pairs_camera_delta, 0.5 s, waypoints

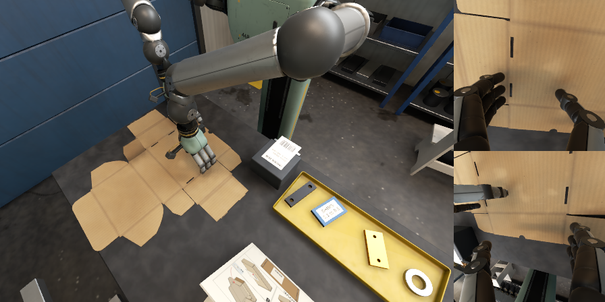R -143 -134 765, 31 73 61, -64 -32 70, 126, tips 0 -76 145, 23 75 146, 0 74 147, -23 74 146. L -104 25 721, 5 57 82, -72 -55 43, 85, tips 0 54 144, 23 -49 147, 0 -49 146, -23 -49 146. Base. Camera 632, -5 -57 -82

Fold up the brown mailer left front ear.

R: position x=-65 y=+17 z=-2 rotation rx=+8.4 ry=-7.2 rz=+4.6 thumb thumb_x=+0 thumb_y=+1 thumb_z=+0 index index_x=+0 index_y=+0 index_z=+1 middle middle_x=+0 middle_y=+0 middle_z=+0 ring ring_x=+0 ring_y=+0 ring_z=+1 | L: position x=+73 y=-25 z=-25 rotation rx=+4.1 ry=-2.8 rz=+2.8 grip=-15 thumb thumb_x=+0 thumb_y=-12 thumb_z=+1 index index_x=+0 index_y=+7 index_z=+0 middle middle_x=+0 middle_y=+8 middle_z=+0 ring ring_x=+0 ring_y=+7 ring_z=+0 | base forward=+0 left=+0 turn_left=+0.0
